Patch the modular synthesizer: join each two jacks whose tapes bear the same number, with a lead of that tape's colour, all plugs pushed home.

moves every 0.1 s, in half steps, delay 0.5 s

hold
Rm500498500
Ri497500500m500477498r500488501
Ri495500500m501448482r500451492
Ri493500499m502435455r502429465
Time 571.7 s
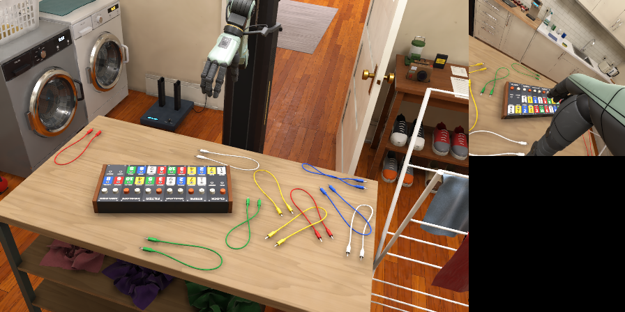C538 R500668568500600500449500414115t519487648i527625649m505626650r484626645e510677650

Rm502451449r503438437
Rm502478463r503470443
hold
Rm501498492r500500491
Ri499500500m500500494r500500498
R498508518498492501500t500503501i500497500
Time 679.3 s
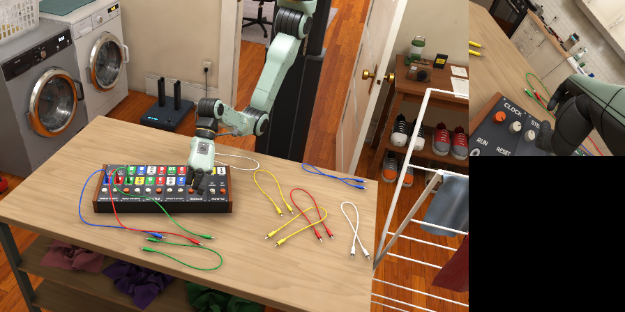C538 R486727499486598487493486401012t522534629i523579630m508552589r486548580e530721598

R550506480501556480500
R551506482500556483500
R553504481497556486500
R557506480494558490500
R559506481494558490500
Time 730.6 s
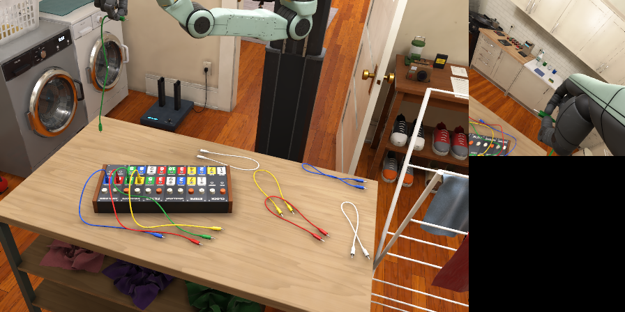C538 R422605533495598480476479405000t522543628i525565631m508554576r486551567e473624597

R449536555502510499500
R454540548502510499500
R460542541503508501500
R468542534503508501500
R476542527502506499500
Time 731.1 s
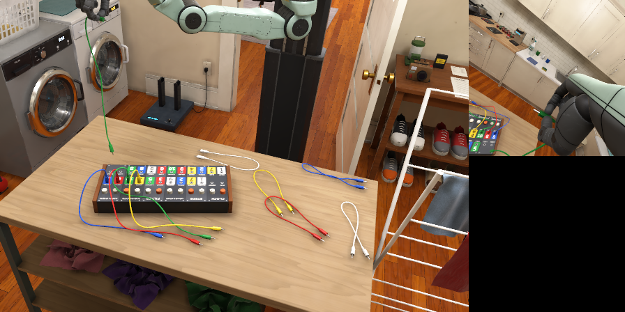C538 R403614554494598483467482407000t522543628i525565631m508554576r486551567e467626611

R483544517502506499500
R490546508501504502500
R496562495500494506500
R498580484501484513500
R496594467499474520500
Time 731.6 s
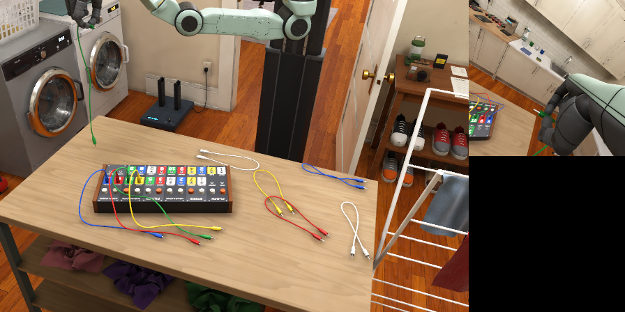C538 R391625565494599485460484410000t522543628i525565631m508554576r486551567e464631619

R494600453500466526500
R495600439499460530500
R503594432500458532500
R522588431504456531500
R543586434507454528500
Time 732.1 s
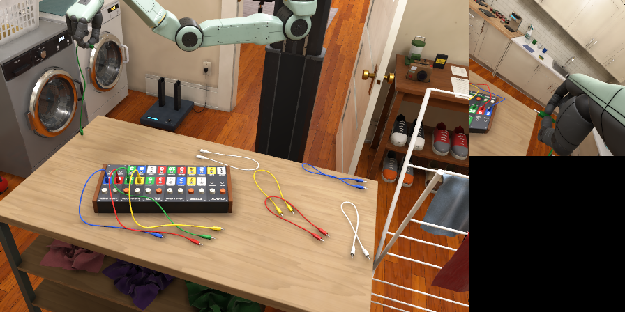C538 R389643565488598485467481408000t522543628i525565631m508554576r486551567e464646620

R557580439509454522500
R567578446511454517500
R568578449514454509500
R565582453517454504500
R561584454517456500500
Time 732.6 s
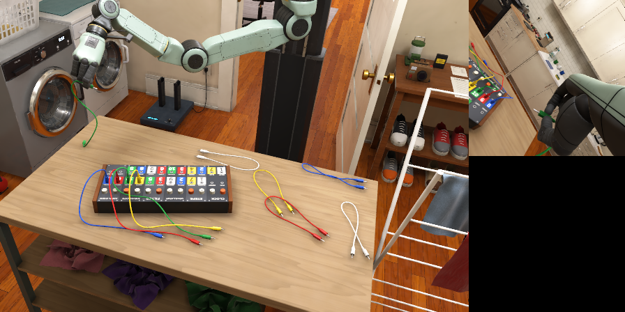C538 R390669547469592477511480403000t523543628i525565631m508554576r486551567e469664614

R557590458516460496500
R552592462513464495500
R545586467510470494500
R529552480507484495500
hold
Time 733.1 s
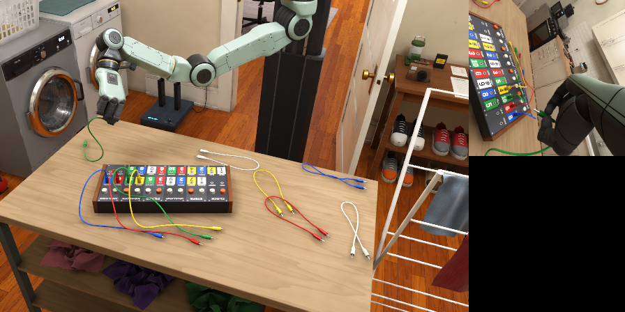C538 R408692532468591474553495416000t523543628i525565631m508554576r486551567e476674605

R503498501500500500500
R501498502
hold
hold
hold
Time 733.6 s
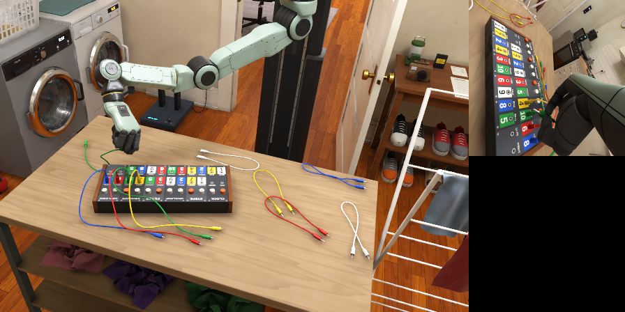C538 R419712524478595477573500432000t523543628i525565631m508554576r486551567e479672597

hold
hold
hold
R506526500491496510500
R513548499480494521500
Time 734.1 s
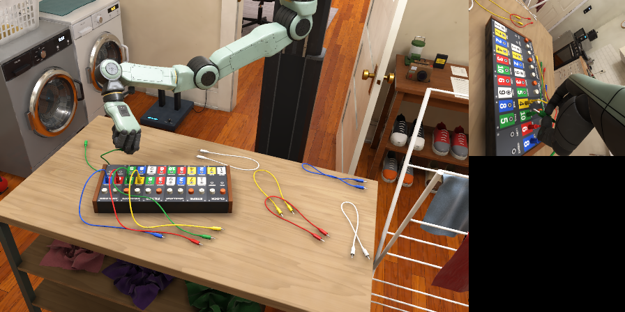C538 R419712524478595477573500432000t523543628i525565631m508554576r486551567e479672597

R511550506474496526500
R504536511468498528500
R503530514468498528500
R503530514469498525500
R504526509474500521500
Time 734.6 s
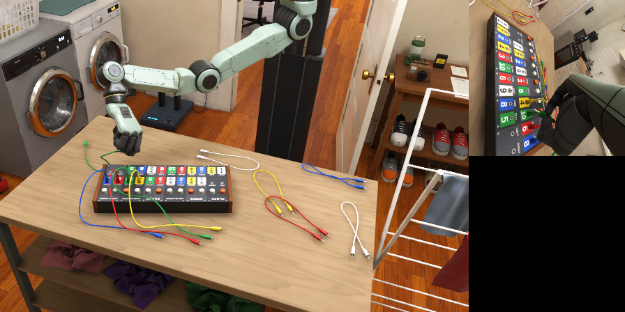C538 R420715524474592472574500433000t523543628i525565631m508554576r486551567e481676598

R502520506481500518500
R501512502487500511500
R501506502
hold
hold
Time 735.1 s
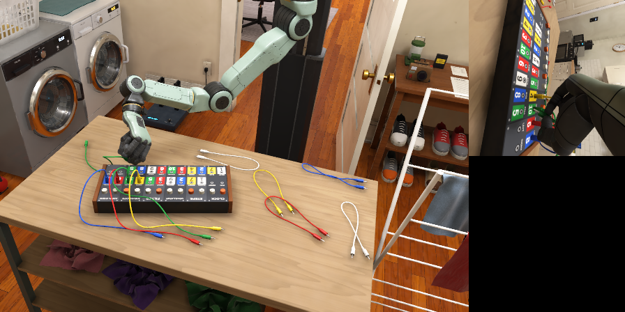C538 R421724526454572448575500434000t523543628i525565631m508554576r486551567e493703609

hold
hold
hold
R501504502487500510500
R501506502474500521500
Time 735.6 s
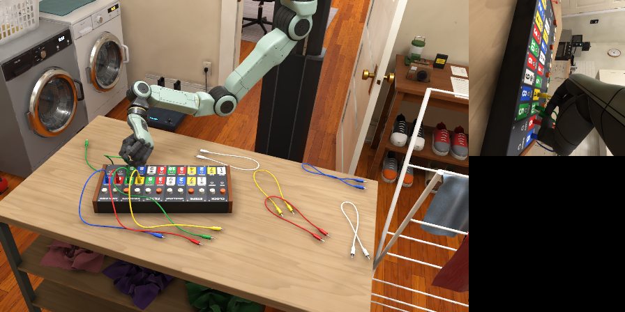C538 R420726526449564443575500434000t523543628i525565631m508554576r486551567e498709613

R504508505467502526500
R504508505466502524500
R503512507468500523500t505522488i506476481
R503512507470500523500
R501512504480500514500
R501510502
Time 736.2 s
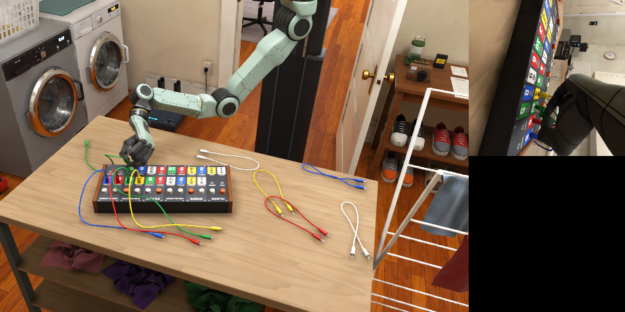C538 R420726526445555437575499434000t523543628i525565631m508554576r486551567e502713616

R502508499
R502508499
R500508500
R500510500
R499508498
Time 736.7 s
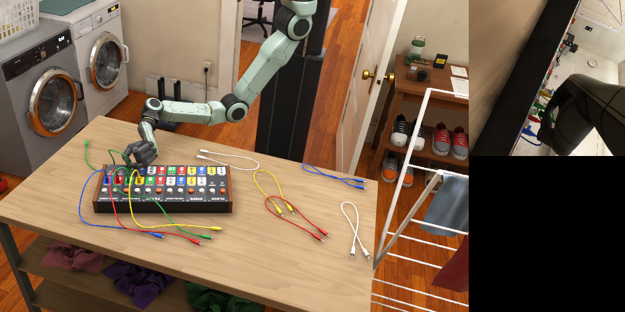C538 R421727527437525427575496434000t524542628i525565631m508554576r486551567e511722622

R499506498
hold
hold
R503508501
R506510504
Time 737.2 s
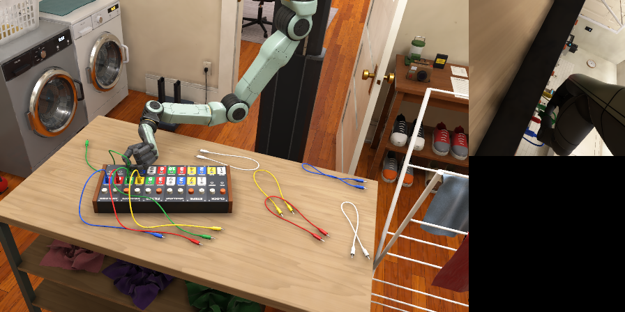C538 R421729527437524426575496434000t523542628i525565631m508554576r486551567e511722622

R506514504
R503518501
R503522501
R501526502
R500528500
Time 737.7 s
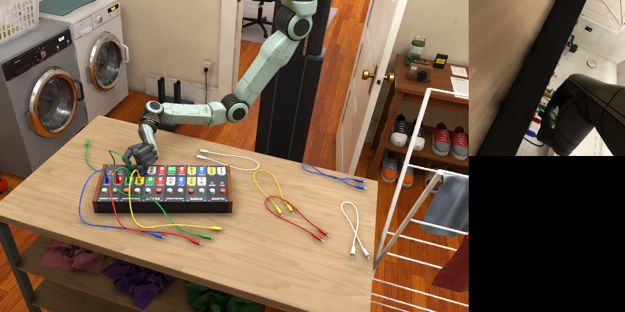C538 R421730527437524426575496434000t523542628i525565631m508554576r486551567e511722622

R500526500
R498524501
Rt504524485i506477483
hold
hold
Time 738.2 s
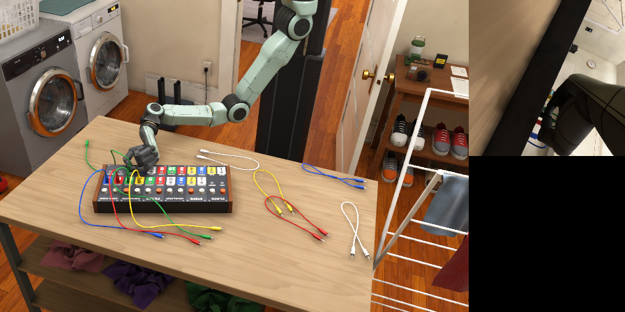C538 R422732528437523426575496434000t522542628i525565631m508554576r486551567e512722623

R500522500
hold
R500520500t503518490i504482488
R500510500502500499500t501506497i501493496
R500502500t500499500i500499500
R499500498500500500500i500501500
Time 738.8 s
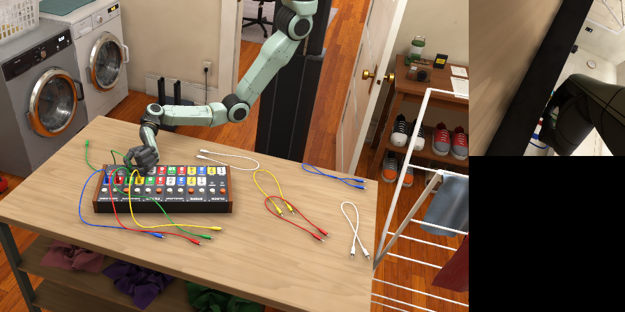C538 R422732528437523426575496434000t521543628i525565631m508554576r486551567e512723623

R497500499t500499500
Rt500499500i500501500
Rt500497500i500502500
Rt501492501i499508499m500499504r500499503
Rt501488502i498513498m500499507r500497507
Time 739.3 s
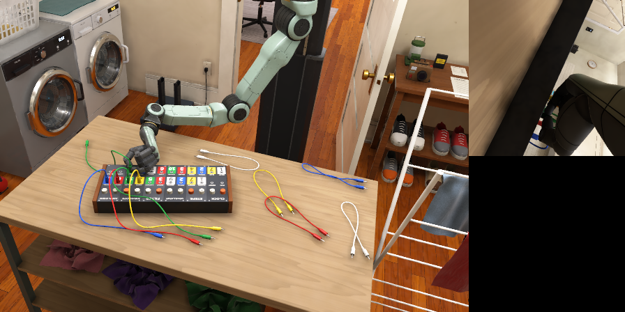C538 R422732528437524426575497434000t521543628i525566631m508554576r486551567e512723623

Rt501493501m500500507r500497508
Rt501498500i500505500m500500507r500498508
Rt501500499i500502501m500500507r500500505
Rt500496499i499504500m500499506r500500504
Rt500492500i499508500
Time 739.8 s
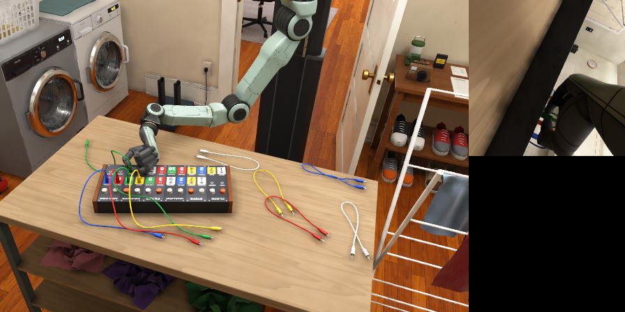C538 R421732528437524426575497434007t521536629i524572631m508553578r486551569e512723623

Rt498490504i498510502
Rt497489509i498511508
Rt496489515i498507512
Rt498494511i498508512
Rt498498506i499504507
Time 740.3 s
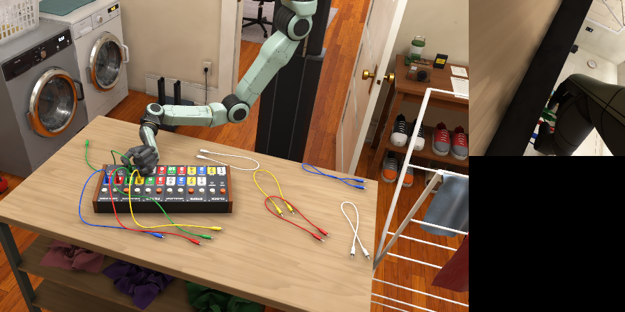C538 R421732528437524426575497434019t522530628i523582630m508553589r486548579e512723623

Rt500499502
hold
Rt501499500
hold
R503498503
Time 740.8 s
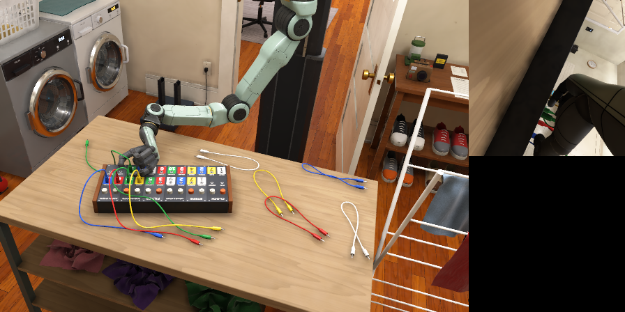C538 R421732528437524426575497434041t519515643i520598644m508552589r486548580e512723623

R519488521
R536476542
R548460556
R550448560
R523448553502504493500
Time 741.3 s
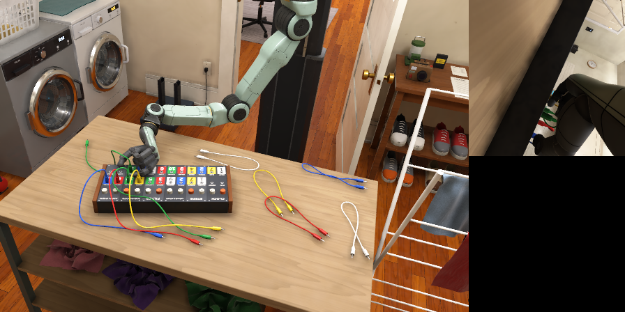C538 R422732528437524426575497434042t519514644i519599645m508552589r486548580e512723623

R490456540502512484500
R459478538505522474500
R441500541508530465500
R436508540506534457500
R439508537504536455500
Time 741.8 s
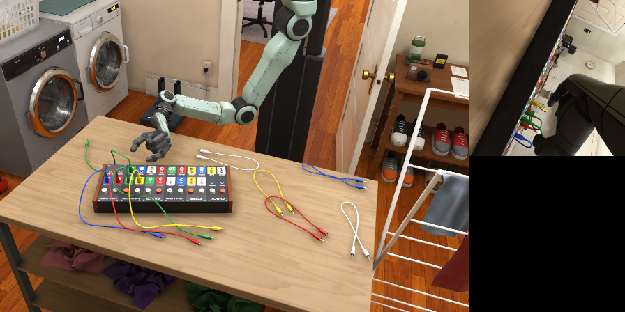C538 R432723541436525427575496434042t519514644i519599645m508552589r486548580e521729629

R443508535502538456500
R445510535500540457500
R448506531496540458500
R450506531496540458500
R452506530495542461500
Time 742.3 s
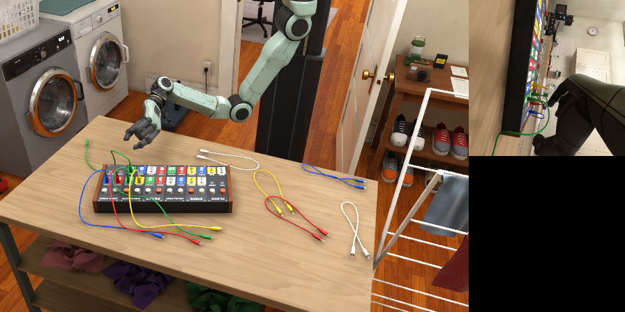C538 R419721552432549445552480417042t519514644i519598645m508552589r486548580e516727631

R452508530493542462500
R452510530490542463500
R452508530488544464500
R452508532489546466500
R452508530489546468500
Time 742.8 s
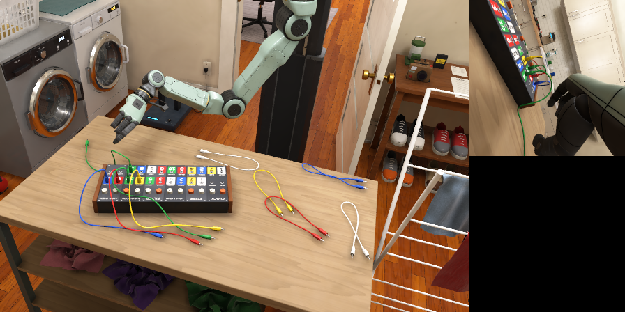C538 R404724562442575468507466406042t519514644i519598645m508552589r486548580e508722630

R455510528488542470500
R461506526489536477500
R473506519492526486500
R485502510497516493500
R495502504499506496500
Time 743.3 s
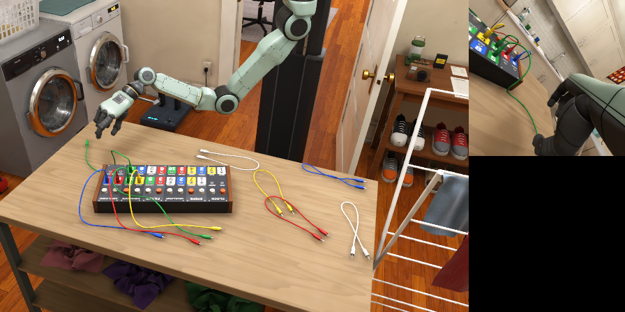C538 R391727572461590480456463418042t519514644i519598645m508552589r486548580e501717630

hold
R500500500
hold
R498500501500502500500t500501497i500498497
R493502505499508496500t501505490i501495491
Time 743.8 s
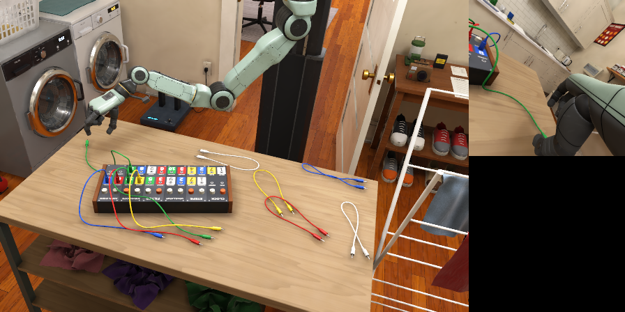C538 R384729577472594481431467435042t519514644i519598645m508552589r486548580e496713629

R485504510496514491500t502508485i502492486
R473504519492522486500t503510488i503491489
R463506525491530482500t502510494i502491494
R451512534489538477500t501510498i501490498
R441514541488544475500i500495500
R441524541490540476500i500495500
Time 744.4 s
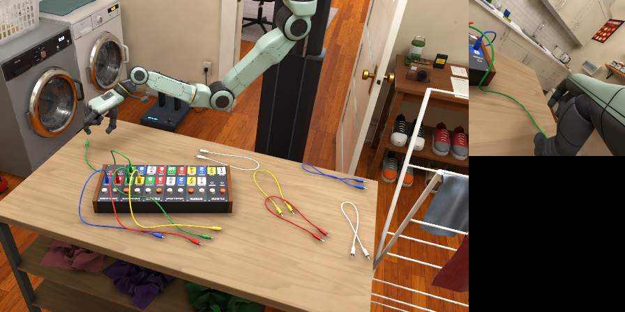C538 R383729578474595481428468438036t520518638i520594639m508552589r486548580e496712629

R451534534495530481500t500501500i500497500
R471544520498518490500
R492544507t500501500i500499500
R502528499t500500499i500498499
R502508499t501505498i501494498m500500497r500501497
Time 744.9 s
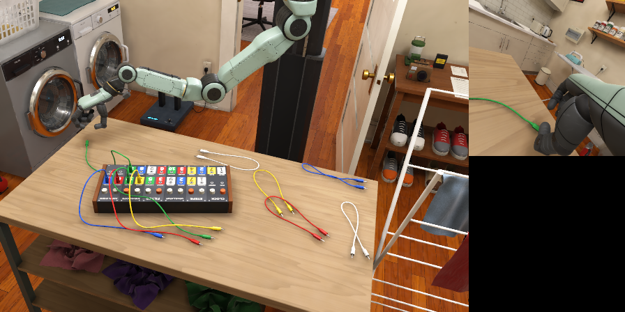C538 R370733586487597478407481469016t522531629i523581631m508552589r486548580e488704629

R500500500500500500500t501500500i500499500m499500500r500501500
Rt500501501i500502501m500500501r500500501
Rm500500502
R501502497
R506516483
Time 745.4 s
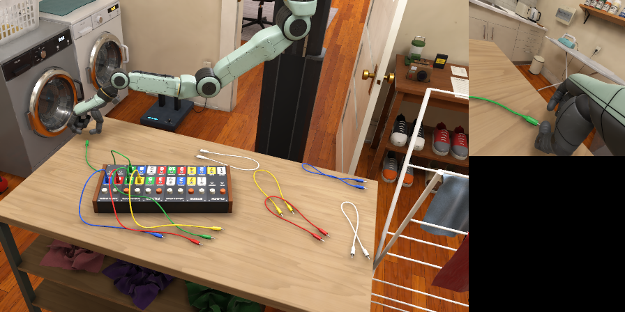C538 R365742590492597477403487479013t522533628i523579630m508552589r486548580e483698629

R509530468500502500500
R507532469
R505524481
R503520492
R503516497
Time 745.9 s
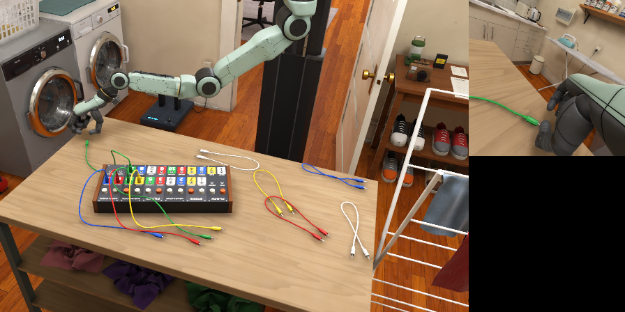C538 R365743589492597477403487479012t522534629i524579631m508552589r486548580e483698629

R501510497
R502506499
R500506500t500499500
hold
Rt500499501
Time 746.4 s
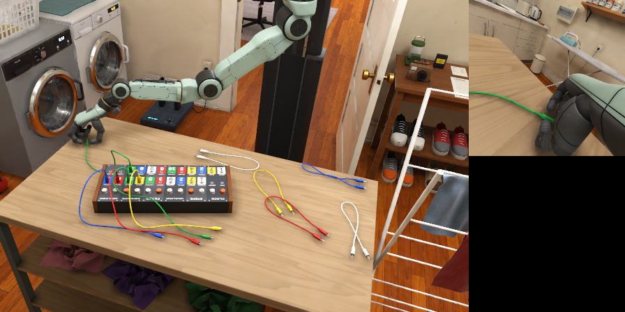C538 R367750584492597477403487480012t522534629i524579631m508552589r486548580e484699626

hold
Rt500501501i500498500
Rt500504501i500495500
hold
Ri501495500
Rt500502500i501495500
Ri501495500
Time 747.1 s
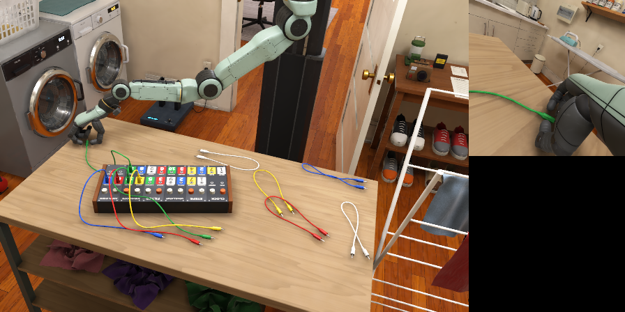C538 R367750584492597477403487480012t522534628i524579631m508552589r486548580e484699626

Rt499502500i500495500
Ri500495500
Rt499503501i500495500
Rt500503501i500498500
Rt500502499i500497498
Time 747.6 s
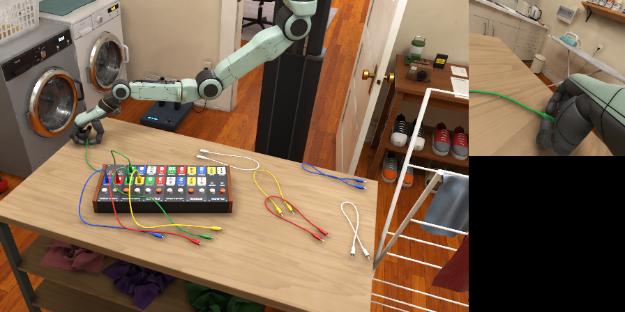C538 R367750584492597477403487480004t523539628i524572631m508552589r486548580e484699626

R500506500t501507496i502492495m500500497r500500497
Rt502512493i503487491m500499496r500500496
Rt501509496i502490495
R502504499t501510496i502489494m500500496r500500496
Rt501511496m500500496
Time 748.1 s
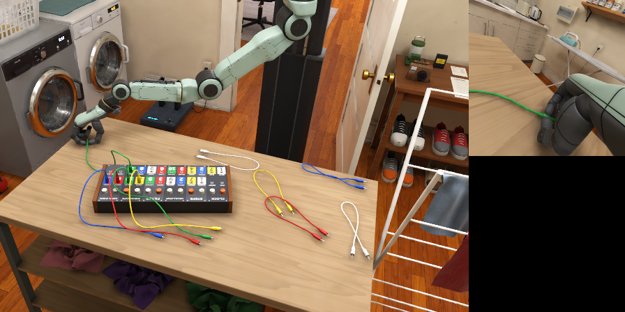C538 R367750584492597477403487480000t522541629i524567631m508552589r486548580e484699626

Ri501488493m500500496r500500497
Rt501512495i500487493m500500496r500501497
hold
Rt502513494i503486492m500501497r500501497
hold
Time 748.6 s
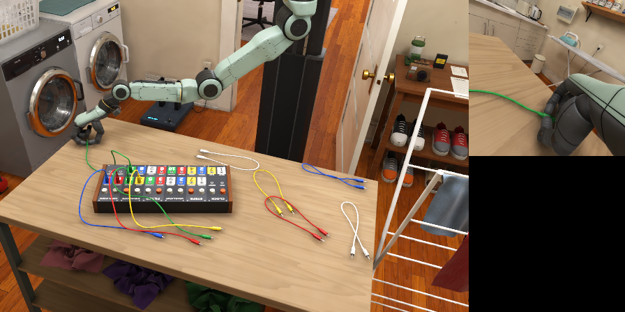C538 R367751584492597477403487480000t523542627i526566630m508552585r486548576e484699626

Rt502514493i501485491m500501498r500501498
hold
R500496500t502515492i503485490m500501498r500501498
R503480501
R507464508500504500500t502514493i503486491m500501498r500501498
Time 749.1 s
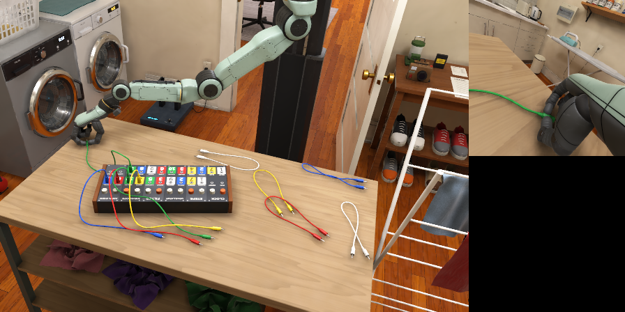C538 R367751584492597477403487480000t523542628i527566631m508552579r486549571e484699626

R521468526498514501500t501509496i501490494
R536482542498522501500t501507497i501492495r500501499
R546492551499530498500t502510496i502490494
R554498556499542492500t502512495i503488493
R561502556499552486500t502513494i502487492
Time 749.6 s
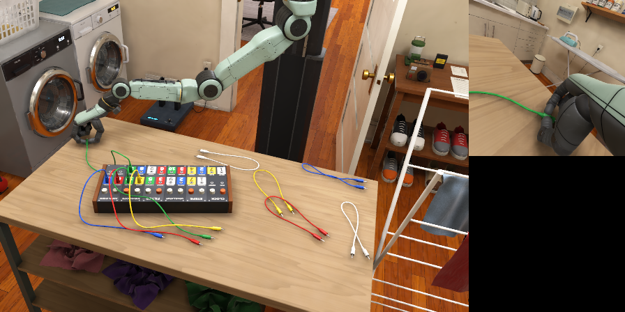C538 R367748584492597477403487481000t523542628i526566631m508554576r486551568e484700626

R560502543499554486500t502515492i501485490
R558502527499556487500t502516491
R559504513500558489500i501485490
R562502499502558493500
R564502483502558495500
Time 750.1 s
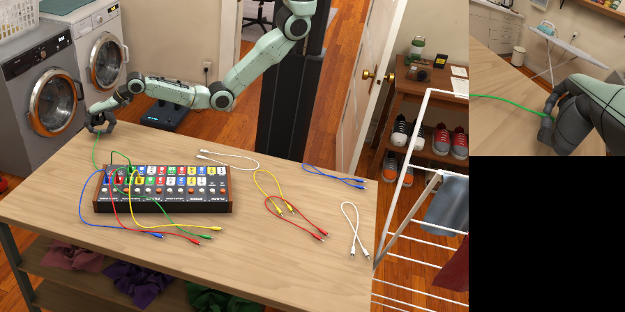C538 R379744596488597478401490510000t523542629i530565631m508554575r486552567e496712629

R570502464506556498500
R576502442507550502500
R578500424508542503500
R573500413509530505500
R565502410509520505500
